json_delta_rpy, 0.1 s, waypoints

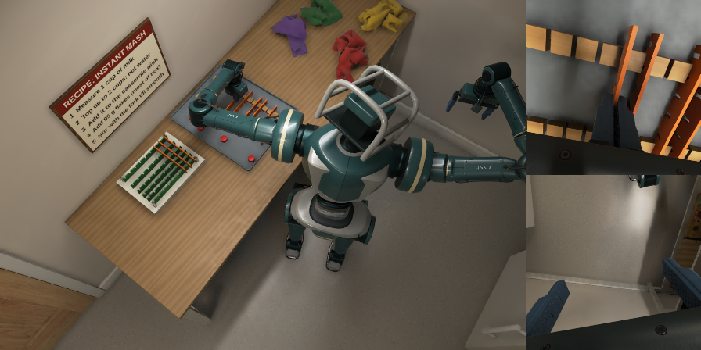R 313 -364 1161, 0 0 -100, 0 100 0, 110. L 362 524 849, -1 0 -100, -35 -93 0, 3. Base. Camera -610 72 2379, 38 14 -91, 27 -96 -3

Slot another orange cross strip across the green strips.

{"right": {"position": {"x": -0.1, "y": -0.2, "z": 0.2}}, "left": {"position": {"x": -12.4, "y": 6.8, "z": 41.3}, "rotation": {"roll": -0.3, "pitch": 0.0, "yaw": 0.3}, "grip": 0.00}, "base": {"forward": 0.1, "left": -0.5, "turn_left": 0.0}}
